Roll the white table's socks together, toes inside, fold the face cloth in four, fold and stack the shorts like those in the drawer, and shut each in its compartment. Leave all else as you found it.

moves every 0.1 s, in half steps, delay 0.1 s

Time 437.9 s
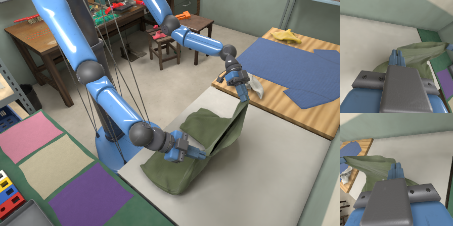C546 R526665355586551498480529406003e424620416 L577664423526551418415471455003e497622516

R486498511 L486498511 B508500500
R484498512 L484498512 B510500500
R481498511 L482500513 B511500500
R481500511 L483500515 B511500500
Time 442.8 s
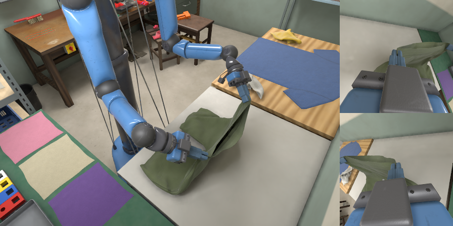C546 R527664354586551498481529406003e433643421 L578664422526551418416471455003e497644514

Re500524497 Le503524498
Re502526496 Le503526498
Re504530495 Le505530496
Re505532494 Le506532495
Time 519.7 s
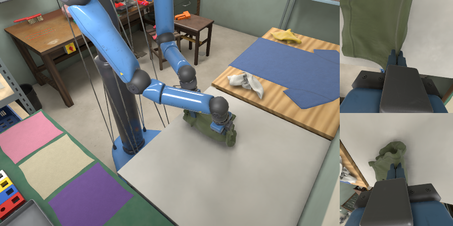C546 R556701409525594525442535427006e466633419 L525700435519597484437500422008e490642520

R483520480506500498500 L481524477504502502500
R483520480506500498500 L482524479502502503500
R483522480503500498500 L480524480
R483522480503500498500 L480522480500500503500
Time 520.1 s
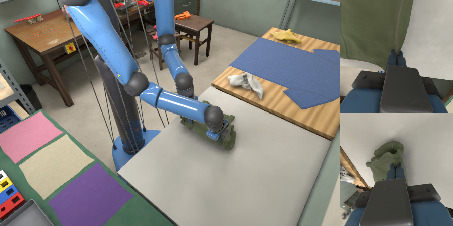C546 R552706405526592528442539428006e464633417 L521706430517598486437501423008e491642515

R480522480503498498500 L482522479502500503500
R482522479505500496500 L481524477502500503500
R482524479506500498500 L481524477
R483524477506500498500 L481524477501500502500
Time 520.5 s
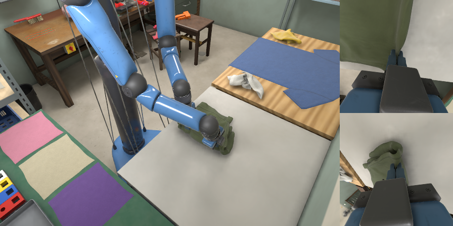C546 R548711400528591531443542429006e462633414 L517711425516598488437500423008e492642510

R483524477505500496500 L482524479502500503500
R483524477505500496500 L483524477501500504500
R485522479505500496500 L483522480501500504500
R491512487 L489512488
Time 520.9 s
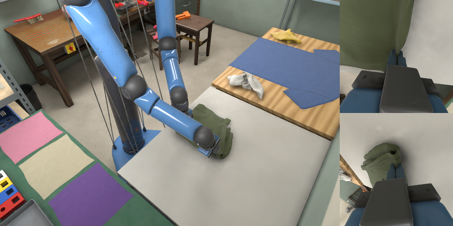C546 R544717395530589535444546431006e463632411 L513717420514598489437500423008e493641503

hold
hold
hold
hold
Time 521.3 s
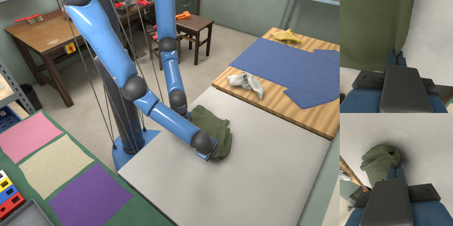C546 R543718393530588536444547432006e463632409 L512718418513599489437500423008e493641501

R496500495502500499534 L495504496500500500532
R491500492506498498500 L491506492
R490500490508498497500 L489504488
R489500488505500496500 L487504489
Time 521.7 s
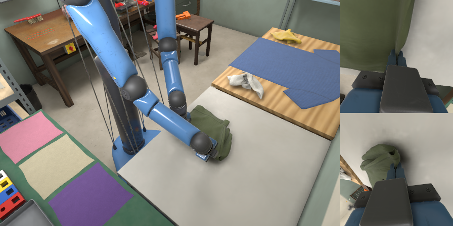C546 R542718393531587538445549432006e463632408 L511719417514598489436500423008e493641500

R489500488505500496500 L487504489
R487500489506500495500 L489500488
R488498487505500494500 L489500485
R488500487506500495500 L488502487
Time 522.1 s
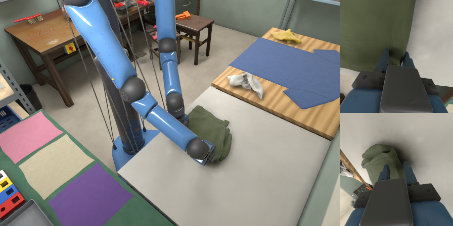C546 R539718390533584542447554435040e462631406 L508720415513599489437500423040e492640498

R488500487505500496500 L488502487
R488496487505500496500 L489496485
R483482483505500496500 L491480487
R483460477503500498500 L491462492
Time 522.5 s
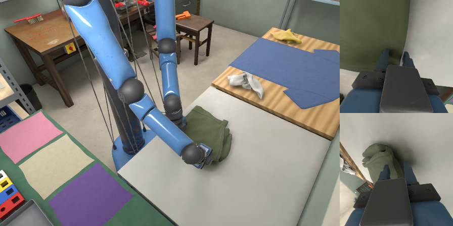C546 R537718387536581545449558437040e461631404 L506720412513599489437500423040e492639495

R486446481498500501500 L500444500
R491436484495500504500 L510436510
R494432485494500505500 L515434514
R495438486494500505500 L515438514
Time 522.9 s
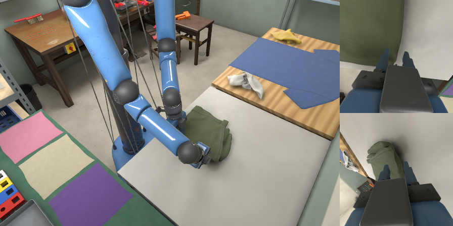C546 R534707382536582545449558437040e455634406 L506708411513599489436500423040e492640497

R497464492 L510462507
R499490498500500503500
hold
R502500499
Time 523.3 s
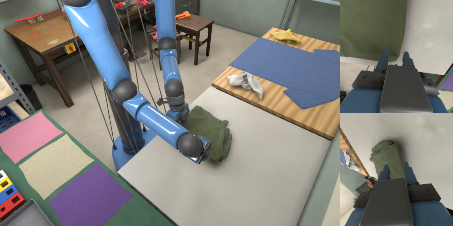C546 R533698381534584542447554435040e454635408 L508700413513599489437500423040e492641499

L502500506
L519498529
L536496556
L544496567
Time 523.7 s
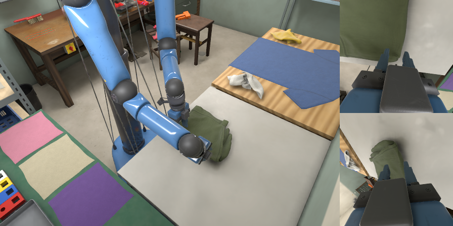C546 R533699380534584542447554435040e454635407 L510700416513599489437500423040e492641502

L544496567
L545496564
L543496562
L543496562
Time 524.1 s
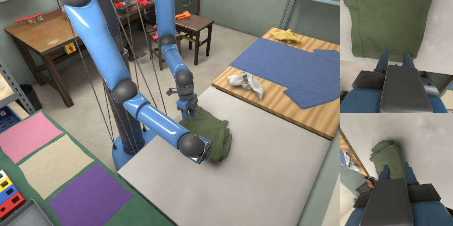C546 R533699381534584542447554435040e454635407 L520699430513599489436500423040e491642514

L539498560
L524498537
L507500512
L501500502
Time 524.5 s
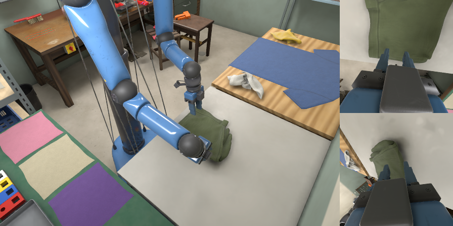C546 R533699381534584542447554435040e454635407 L527698442513599489436499423040e489642522

hold
hold
hold
L521500529500498500500
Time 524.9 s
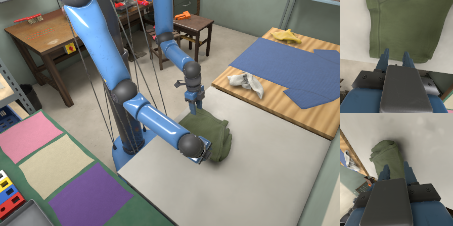C546 R533699380534584542447554435040e454635407 L528698442513599489437500423040e489642522

L545500558
L554500570500498500500
L554498567499498498500
L553498565500496497500
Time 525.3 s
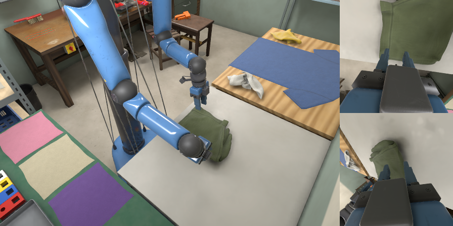C546 R533699381534584542447554435040e454635407 L536698452513599489437500422040e485642526

L553500565
L553500565
L553500568500498500500
L553500568
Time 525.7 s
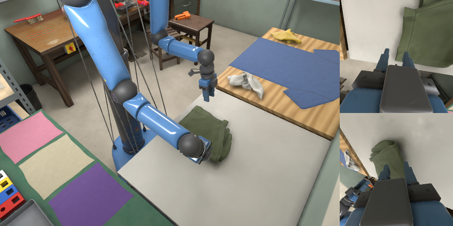C546 R533699381534584542447554435040e454635407 L547698467514598489439500421040e480642527

L549498563502498499500
L531498539502498499500
hold
hold
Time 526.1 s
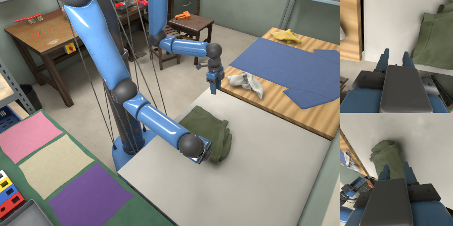C546 R533699381534584542447554435040e454635407 L557698480514598489440500420040e479642525

hold
L500500500
B499500500
B491500500
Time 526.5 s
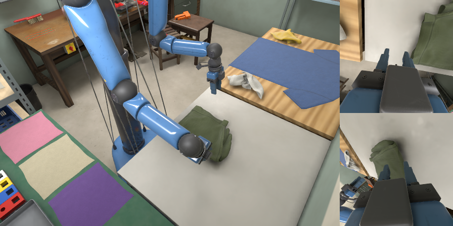C546 R533699380534584542447554435040e454635407 L557698479514598490440500420040e479642525

B476500500
B461500500
B452500501
B451500501
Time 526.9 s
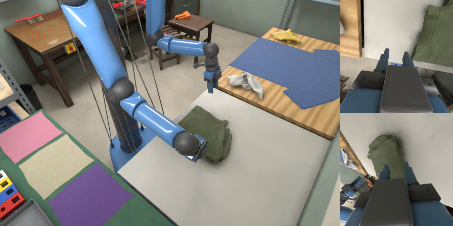C546 R527700385533584543446554435040e446635413 L551699484513599490440500420040e472642530

B458500500
B472500500
B489500500
hold
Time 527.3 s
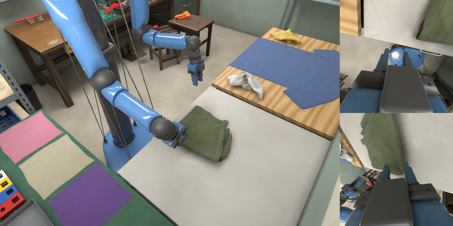C546 R509697399535584542447554435040e431635424 L533697498515598489440500420040e456642541

hold
hold
hold
hold
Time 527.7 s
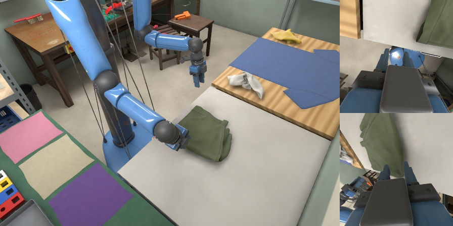C546 R512700396533584543447554435040e432635424 L536699495514599490440500420040e457642541

hold
hold
hold
hold
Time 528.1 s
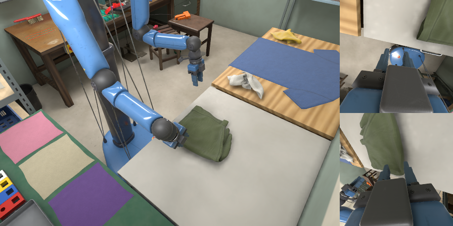C546 R510698398534584542447554435040e431635424 L534698497514598489440500420040e456642541

R502504503496488501496 L503502483503512500496 B500500500
R498502511488476501500 L500504473503522500500
R497502512486472501500 L498504470503526500500
R498504511487472499500 L499504468504526502500
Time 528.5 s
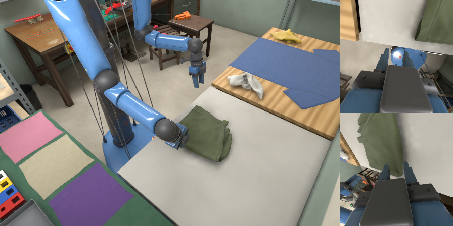C546 R511699398530586542453551428040e433635424 L535699493513599490434501425040e459642540

R501506509487472499500 L502504466504526502500
R503506508487472499500 L504504465504526502500
R503506508487472499500 L501506464504528502500
R501506509486472501500 L501506467503528500500
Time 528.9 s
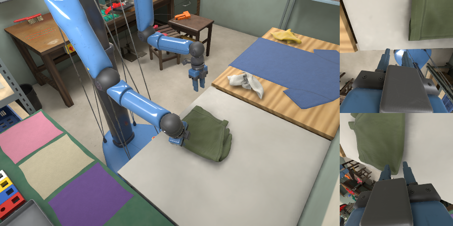C546 R511700400521590538470543415036e435634425 L535700486510599491420502440036e464642537

R500504510486472501500 L501504467503526500500
R500504510487472499500 L499504468504526502500
R500504510487472499500 L501504467502526503500
R501504509487472499500 L502504466501526502500
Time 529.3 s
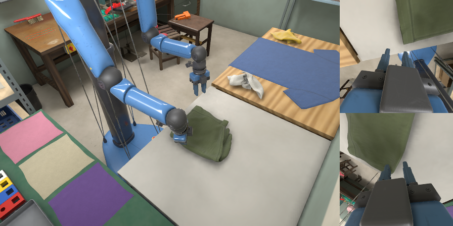C546 R511702402514594532490534406036e437634426 L535701478507599492409503458036e469642534

R503506508488472501500 L504504468503526500500
R503506508487472502500 L501504467504526502500
R501504509486474501500 L501504467504526502500
R501502509487474499500 L502504469503526500500
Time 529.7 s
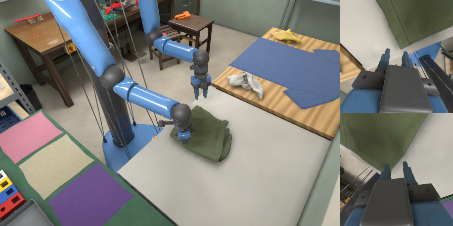C546 R512703404507597525511524404036e439633428 L535703471504600494403502478036e474642529

R501504509487472499500 L502504469503526500500
R502504506487472499500 L501504467504526502500
R503504508487472499500 L501504467504526502500
R503504508487472499500 L501504467504526502500
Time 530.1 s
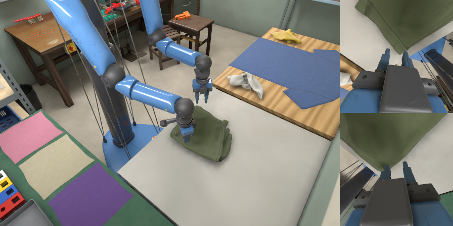C546 R512704406503599516531515406036e439634431 L536704463502600496400502498036e479641523

R503506508486472501500 L502504466503526500500
R503504508486472501500 L504504468503526500500
R503502508487472499500 L502504469504526502500
R503506508487474499500 L501506467503526500500
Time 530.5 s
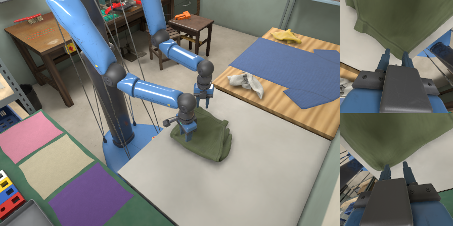C546 R513705408500600506551505414036e439634434 L537705456501600499402501518036e484639517

R503518508493474500500 L502518469502526499500
R506530508497474500500 L502530469500526500500
R509534509500476500500 L505534469500526500500
R507534510500476500500 L505534469500528500500
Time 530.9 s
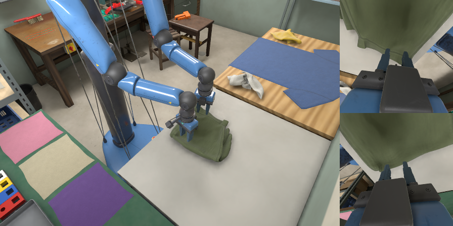C546 R514709409500600500568500427036e440634435 L537709449500600500408500538036e487637510

R507534510502476499500 L505534469500528500500
R504532509502478499500 L503532470500526500500
R504518505500486500500 L501518482498516501500
hold
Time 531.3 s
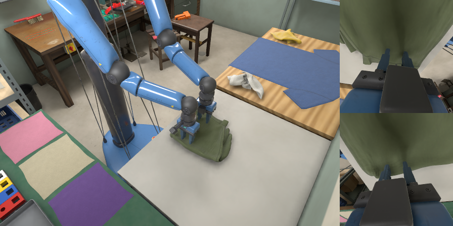C546 R515717411500600501580500440036e443633435 L538717442500600501418499557036e492633502

hold
L500500503
R498502501
R498508501 L500506500
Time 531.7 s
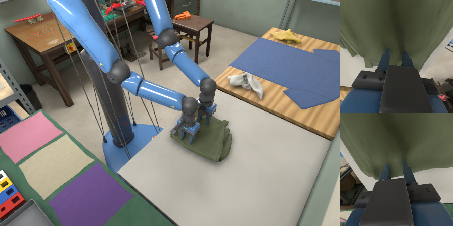C546 R515717411500600500581501442036e444632435 L538717441499600500419499559036e493632502

R500512500 L500514500500498497500
R500514500499500498500 L500516500
R500514500 L500514500
hold
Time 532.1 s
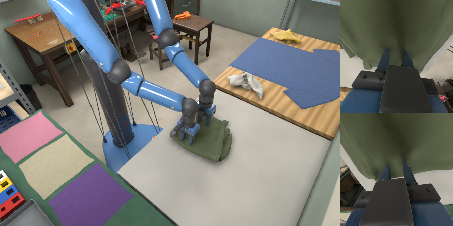C546 R515720411500600500581500442036e445632435 L538720441501600500418500558036e493632501

hold
hold
hold
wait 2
R500502500 L500502500
